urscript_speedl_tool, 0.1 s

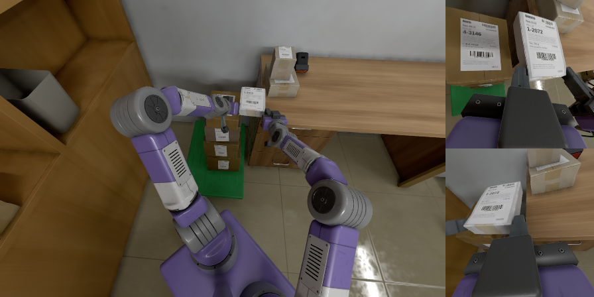R 203 622 591, -7 34 94, 100 7 5, 0. L 62 620 613, 45 65 61, 89 -26 -38, 0. Camera 1442, 0 84 54, 100 0 0

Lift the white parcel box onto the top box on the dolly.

speedl(in_tool([-0.005, -0.210, 0.064, 0.03, -0.01, -0.02]), a=5) # right
rq_move(255) # right
speedl(in_tool([0.000, -0.213, -0.069, 0.04, -0.01, 0.00]), a=5) # left
rq_move(255) # left
